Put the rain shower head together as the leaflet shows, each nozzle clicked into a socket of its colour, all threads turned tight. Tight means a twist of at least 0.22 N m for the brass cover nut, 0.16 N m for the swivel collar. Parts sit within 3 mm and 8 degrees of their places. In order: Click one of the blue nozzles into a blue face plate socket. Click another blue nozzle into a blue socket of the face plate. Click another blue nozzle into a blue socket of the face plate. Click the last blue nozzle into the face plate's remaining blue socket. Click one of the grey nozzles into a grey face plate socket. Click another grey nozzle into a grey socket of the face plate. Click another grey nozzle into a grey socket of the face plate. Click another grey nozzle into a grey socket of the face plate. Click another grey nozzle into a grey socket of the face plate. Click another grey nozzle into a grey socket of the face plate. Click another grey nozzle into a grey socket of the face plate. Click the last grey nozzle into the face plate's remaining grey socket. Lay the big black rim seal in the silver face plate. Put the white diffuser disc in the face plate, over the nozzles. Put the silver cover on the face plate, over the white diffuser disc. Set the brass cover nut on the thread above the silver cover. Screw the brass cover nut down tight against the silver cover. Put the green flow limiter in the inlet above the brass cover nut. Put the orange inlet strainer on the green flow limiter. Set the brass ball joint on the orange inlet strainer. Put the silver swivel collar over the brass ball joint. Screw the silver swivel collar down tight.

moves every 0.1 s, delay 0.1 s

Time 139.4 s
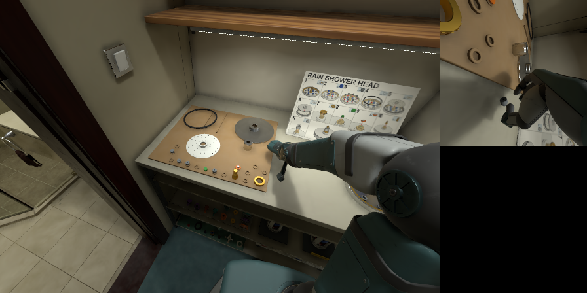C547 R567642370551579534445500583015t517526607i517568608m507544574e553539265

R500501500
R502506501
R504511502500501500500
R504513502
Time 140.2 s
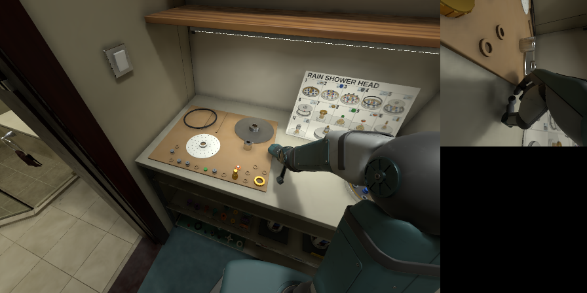C547 R569648371551579533446500584015t517526607i517568608m507544574e554540270

hold
Rt500505500i500495500
hold
Ri501495500
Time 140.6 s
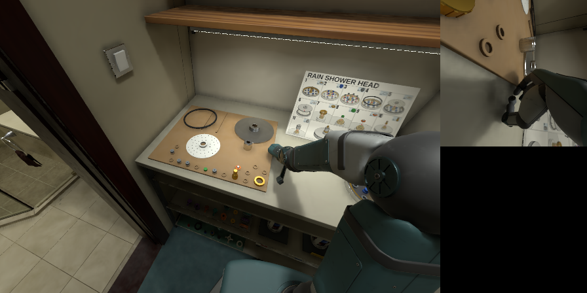C547 R569648371551579534446500584011t517528607i517566608m507544574e554540270

Ri501495500
Rt500501500i501495500
Rt500502500i500495500
Rt500500499i500499499
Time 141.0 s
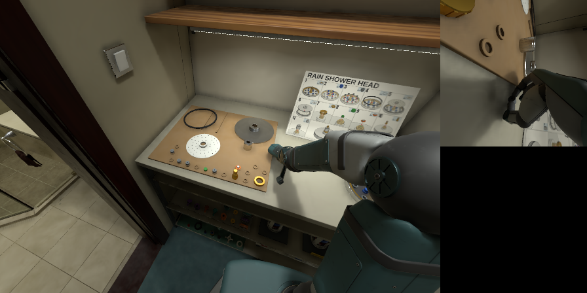C547 R569648371551579534446500584006t517531607i518560608m507544574e554540270

Rt500501498i500498498m500500499
Rm500500497
Rt501503499i501497499
Rm500500497
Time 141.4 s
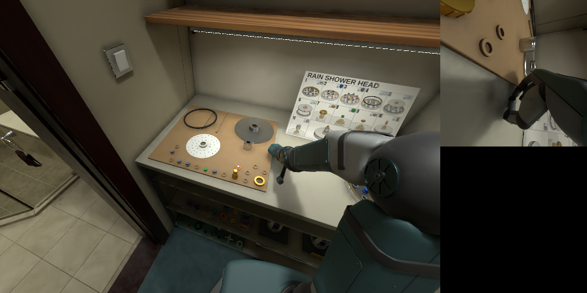C547 R569648371551579534446500584005t517531606i518559607m507544572e554540270

Rm500500497
Ri500497499m500500497
R500499500t500501499m500500497
R500493500499501501500
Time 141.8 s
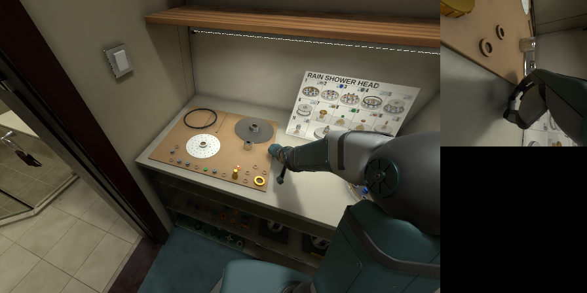C547 R569648371551579534446500584004t518532606i518559608m507544568e554540270

R500488500498502503500
R501490500496505506500
R502496501495509509500
R502499502495510511500
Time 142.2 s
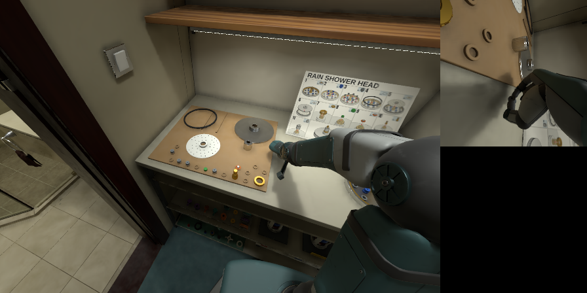C547 R569644371548584527451500587004t518532606i518559608m507544567e554539268

R502499501495511511500
R501499501495511511500
R501499501496511510500
R502499501497511510500
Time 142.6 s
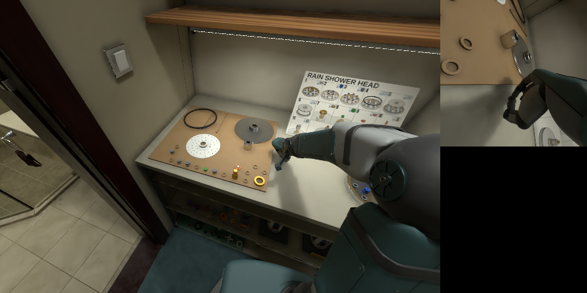C547 R569644371537592514466500594004t518532606i518559608m507544567e554540269

R502499500497512509500
R502499501498512509500
R502500501498512509500
R502500500499512509500
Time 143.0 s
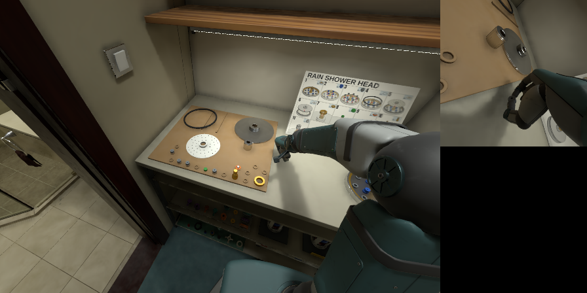C547 R569644371523597504485500599004t518532606i518559608m507544567e555540270

R502499500499512509500
R501499500499512508500
R501499500500511508500
R502500500501512508500
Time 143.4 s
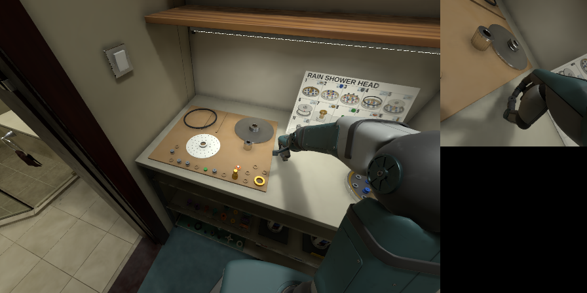C547 R569644370510599500503500600004t518532606i518559608m507544567e555540271

R502499500501512508500
R502500500501512508500
R502499500501512508500
R502499500502512508500
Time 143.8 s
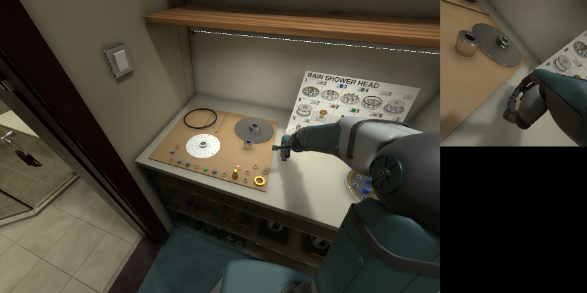C547 R569644371499600500519500598004t518532606i518559608m507544567e556540271

R501499500503512508500
R501500499503512508500
R501500499503512508500
R502500500503512508500
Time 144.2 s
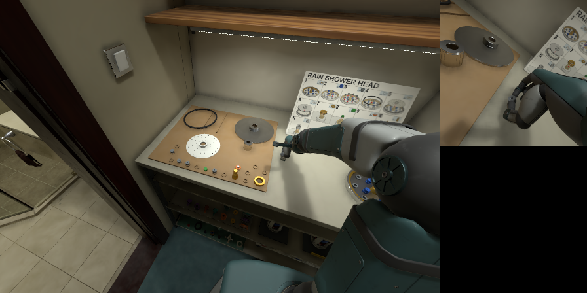C547 R569644371487599505536500593004t518532606i518559608m507544567e556540270

R502499500503511508500
R501499500504511508500
R501500499505511508500
R502500499505511508500
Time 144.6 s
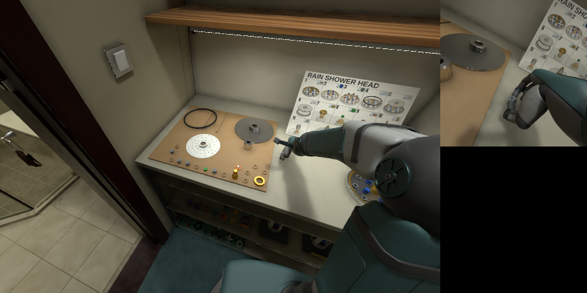C547 R569643371476596515553500585004t518532606i518559608m507544567e556540269

R502500500506511508500t499501499
R501500500507511508500
R501500499507511508500
R501500499507510508500
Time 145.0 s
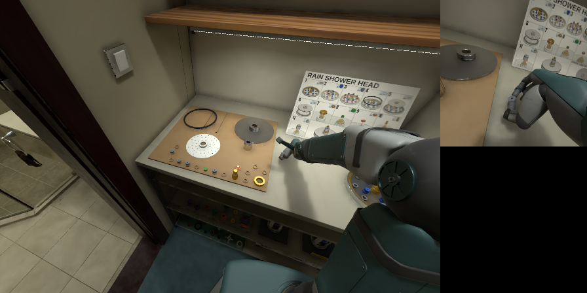C547 R570643371468590529567500574004t518532606i518559608m507544567e556539267

R501500499508510508500
R501500500509510508500
R501500499510509508500
R500500499511509509500
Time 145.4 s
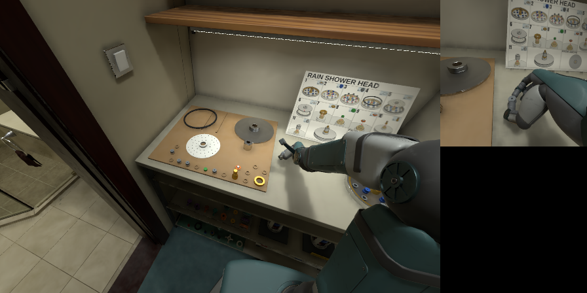C547 R570643372463582543576500565004t517532606i518559608m507544567e556539267

R500500499511509509500
R501502500512508509500
R501504500512507508500
R501508500508504505500
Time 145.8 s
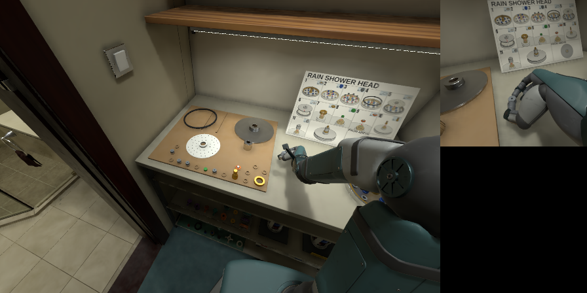C547 R570643372460568561584500555004t517532606i518559608m507544567e556540269

R500510500504502502500
R500508500
hold
hold
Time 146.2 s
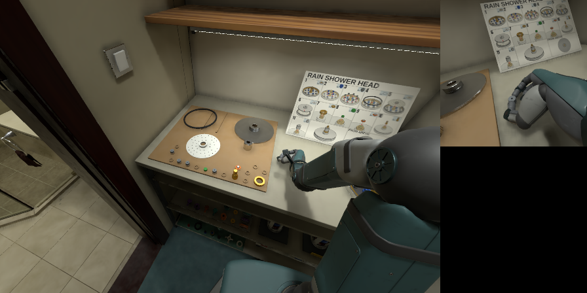C547 R570646372459563566585500552004t517532606i518559608m507544567e557541274

hold
R500503500
R500505499
hold
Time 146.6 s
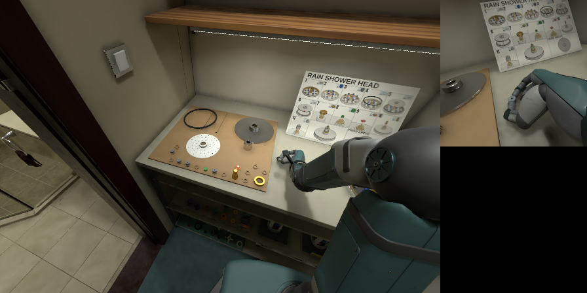C547 R570647372459563566585500552004t517532606i518559608m507544567e557542274

hold
hold
Ri501498499
Rt501500500i500499500
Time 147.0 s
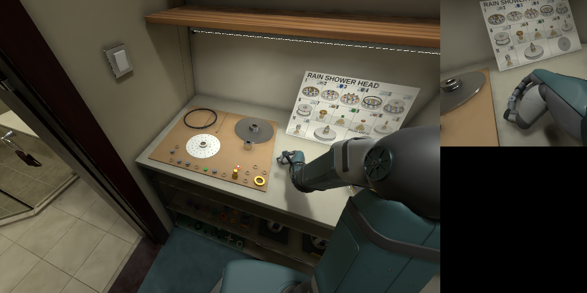C547 R570647372459563566585500552004t517532606i518559608m507544567e558542275

Rt500498500i500502500
Rt499495500i499504500
Rt499492500i499509499m500500502
Rt500495500m500500505
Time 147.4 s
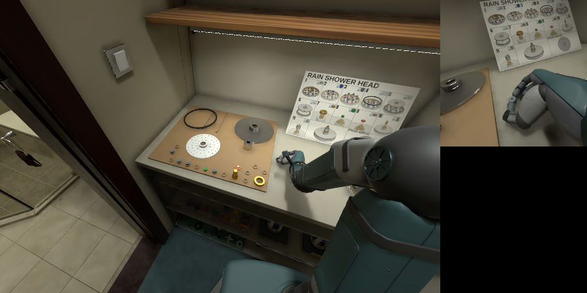C547 R570647372459563566585500552009t517529606i518562608m507544567e558542275

Rt500498500i499505500m500500506
Ri500501500
R501496499t500501500m499500503
R503490496500501500500
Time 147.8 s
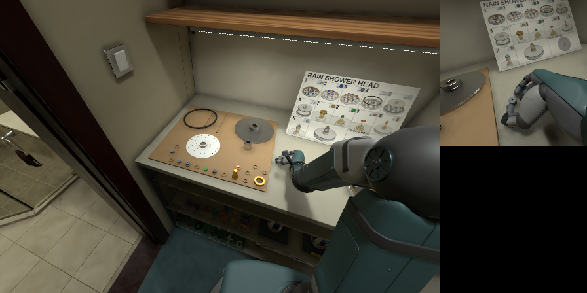C547 R570647372459563566585500552016t517525606i517568607m507544573e558542275

R504486495497500499500
R504487496493498496500
R503489498490495493500
R502493499488493492500
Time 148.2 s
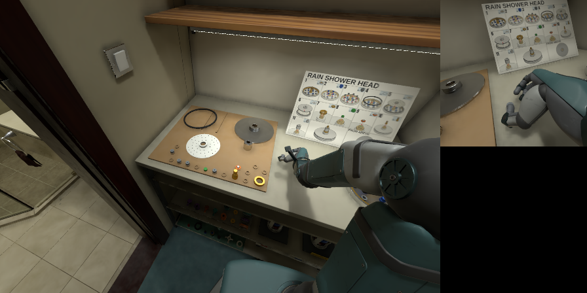C547 R572641370461571559583500555015t517526606i517568607m506543574e556539266

R501496501488492492500
R501498501489492492500
R501498501490492492500
R501497502491491492500
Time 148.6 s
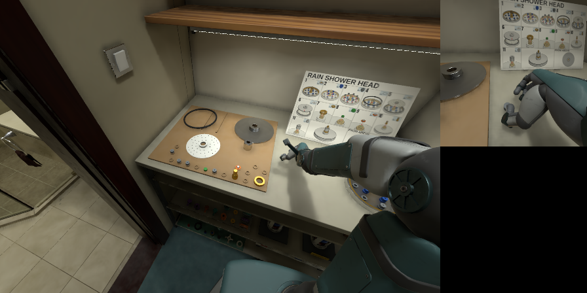C547 R572641370464582544577500564015t517526606i517568607m506543574e556539264

R501497502492491492500
R501498502492491492500
R501498501492490492500
R500498501493490492500
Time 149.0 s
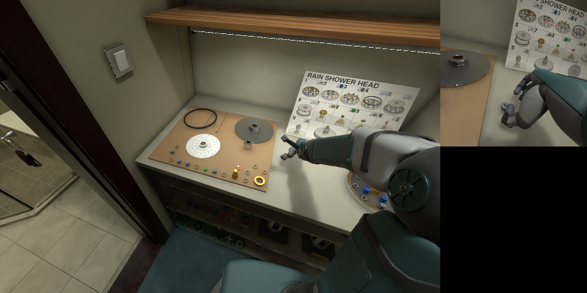C547 R573640370469591528567500574015t517526606i517568607m506543574e556539265

R500497502494490493500
R501498502495490493500
R501498502495490493500
R501498501495490493500
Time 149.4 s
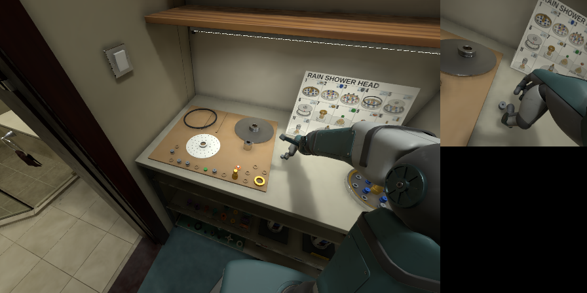C547 R573639370477596516555500583015t517526606i517568607m506543574e556539266

R500498501496489492500
R500498501496489492500
R500497501496489493500
R500498501497489493500
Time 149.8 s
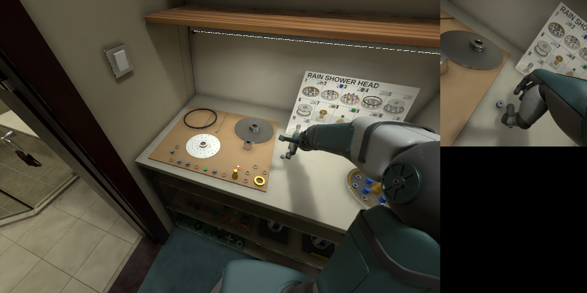C547 R574638370487599505539500592015t517526606i517568607m506543574e556539267

R501498502498489493500
R501498501498490493500
R500498500498491494500
R500499501499493496500
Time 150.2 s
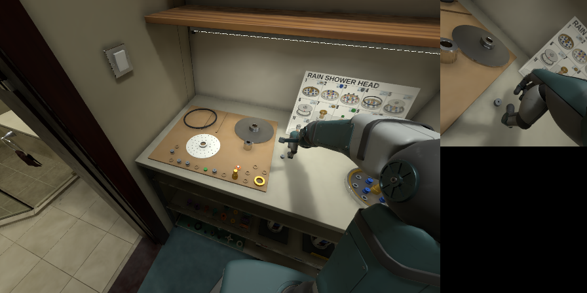C547 R575638370497600501526500596015t517526606i517568607m506543574e556539267

R500499501499496497500
hold
R500500500500500500500
hold
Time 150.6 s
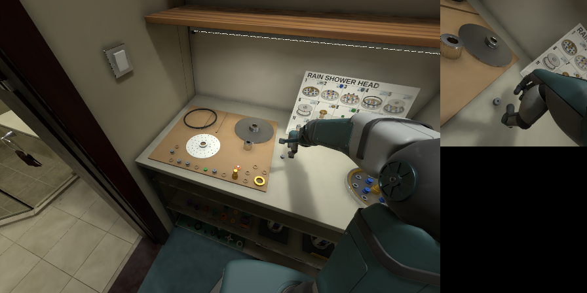C547 R575637370500600500521500598015t517526606i517568607m506543574e556539268

hold
hold
hold
hold
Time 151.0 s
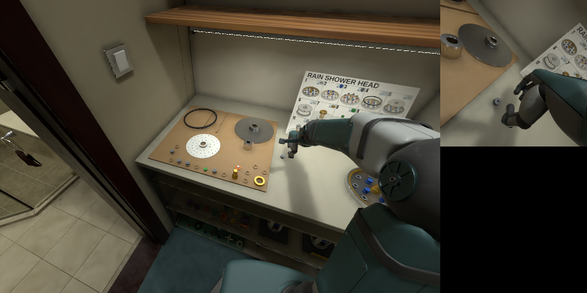C547 R575638370500600500522500598015t517526606i517568607m506543574e556539268

hold
hold
R499494500t500502500i500499500
R499490500500498499500t501506498i501495498m500500498
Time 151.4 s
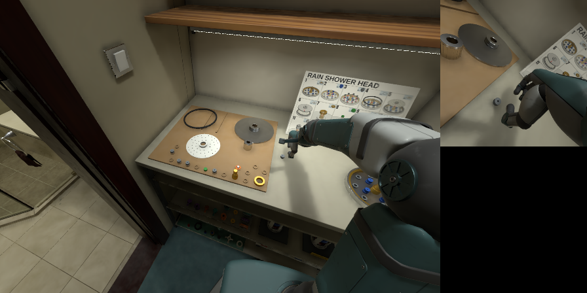C547 R575637370500600500522500598015t517526606i517568607m506543574e556539268

R498493500501495496500t500502499i500498499m501500500
R496500500501493495500t501506498i501494498m500500498
R496505500500494496500t500497501i500502501m500500501
R498507500500496497500
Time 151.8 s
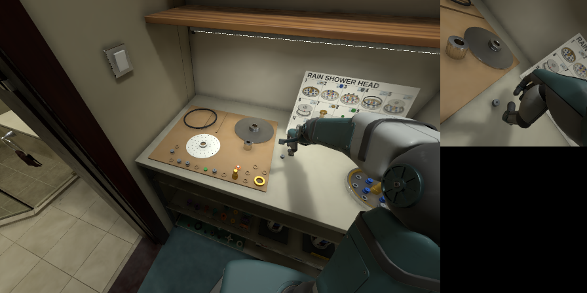C547 R574635370505600501514498599008t518531605i518564606m506543572e555539266

Ri499503502m500500502
R500502500
hold
R500500500
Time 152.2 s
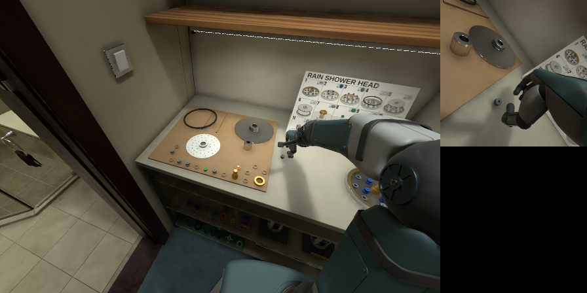C547 R574637371507600501511498599013t518527606i517567608m506543574e555539267

hold
hold
hold
hold
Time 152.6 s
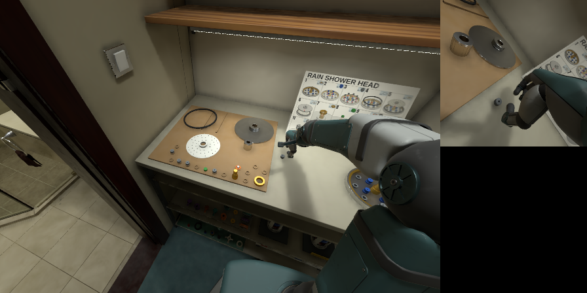C547 R574637371507600501511498599014t518527606i517567608m506543574e555539267

hold
R497506501
R494513501500499500500
R493518501500498500500
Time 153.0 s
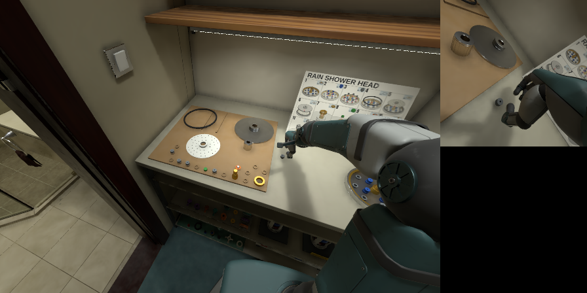C547 R573639371507600501511498599014t518527606i517567608m506543574e555539268

R494521501
R496518501
R498514500
R499507499
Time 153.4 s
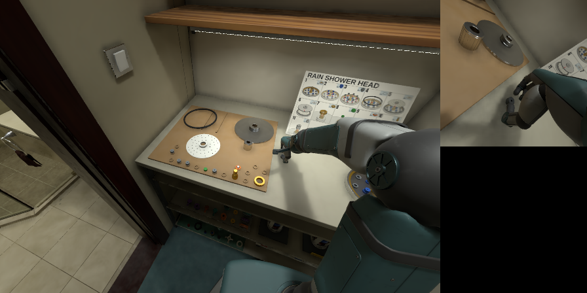C547 R571647371507600501510498600014t518527606i517567608m506543574e556541272

R500502500
hold
hold
Rt500505500i501495500
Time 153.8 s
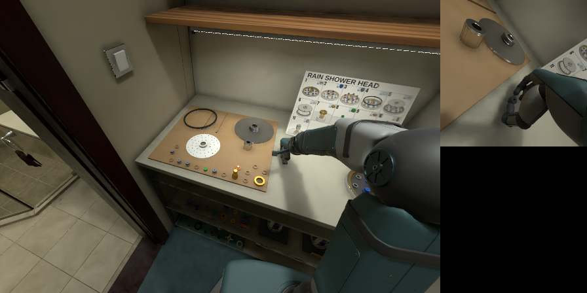C547 R571648371507600501510498600014t518527606i517567608m506543574e556541273

hold
Ri501495500
Rt500502500i500495500
Ri500495500
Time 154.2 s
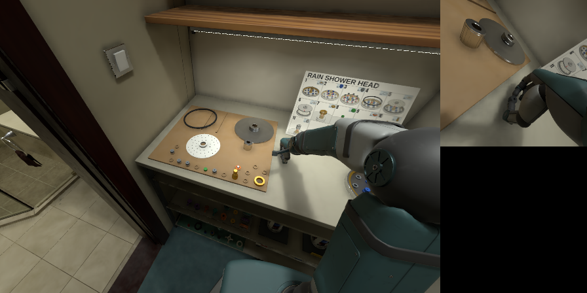C547 R571648371507600501510498600006t518531606i518562608m506543574e556541273

Rt500502500i500495500
Rt500499499i500499498m500500499
Rt500502498i500498497m500500497
hold
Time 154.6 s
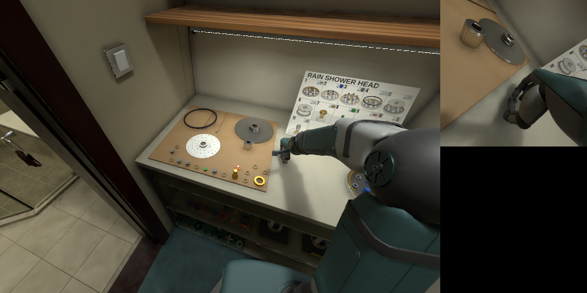C547 R571648371507600501510498600006t517531606i518559608m506543574e556541273

Rt501504499i501497499m500500497
Rm500500497
Rt500502499m500500497
Ri500496499m500500497
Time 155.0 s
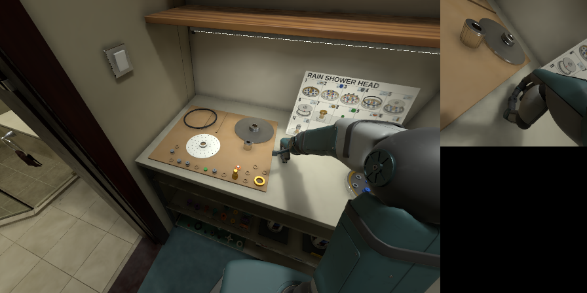C547 R571648371507600501510498600004t518533606i519559608m506543570e556541273

R500497500m500500497
R500491500
R502487498m500501498
R507489494500502500500
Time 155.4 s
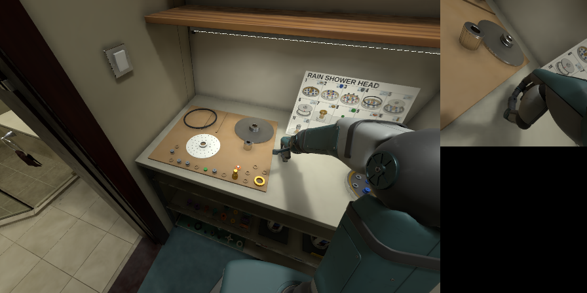C547 R571645371507600501510498600004t518533606i518560608m506544566e556541272

R517493487500504500500
R528495479500507500500
R536496472500510500500
R540496468500511500500
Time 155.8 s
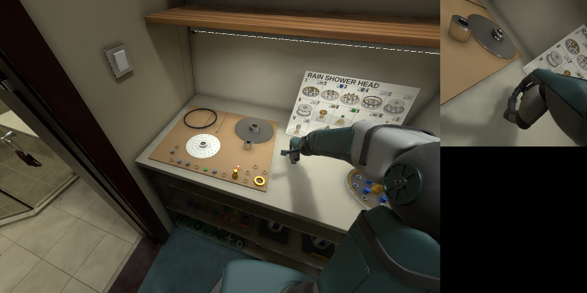C547 R581642363506600501520498598004t518533606i518560608m506544565e556539264

R542496467500512500500
R543496467499512500500
R544496466499512500500
R544496466500513499500
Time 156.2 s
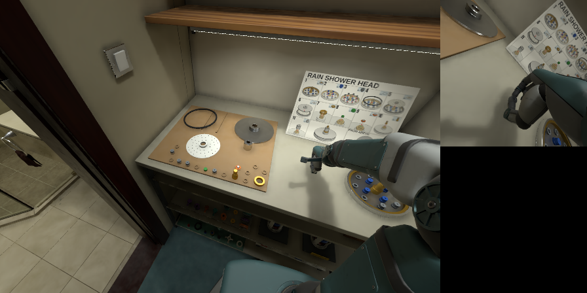C547 R596641350506600500535498594004t518533606i518560608m506544565e556537258

R544496466500513499500
R544496466500513499500
R544496466499514500500
R544496465499514500500
